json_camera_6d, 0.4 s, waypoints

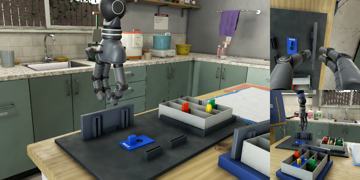R -79 19 733, -6 95 30, -66 -27 71, 26, tips 0 -25 177, 15 24 178, -15 24 178. Camera 333, 2 -97 -25
{"arm": {"position": [-0.079, 0.019, 0.733], "rotation": [-0.752, 0.153, -0.641, -0.656, -0.267, 0.706], "gripper": 0.026, "thumb": [0.000, -0.025, 0.177], "index": [0.015, 0.024, 0.178], "middle": [-0.015, 0.024, 0.178]}}

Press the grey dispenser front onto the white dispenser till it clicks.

{"arm": {"position": [-0.081, 0.023, 0.734], "rotation": [-0.752, 0.151, -0.642, -0.656, -0.270, 0.705], "gripper": 0.027, "thumb": [0.000, -0.026, 0.177], "index": [0.015, 0.024, 0.178], "middle": [-0.015, 0.024, 0.178]}}
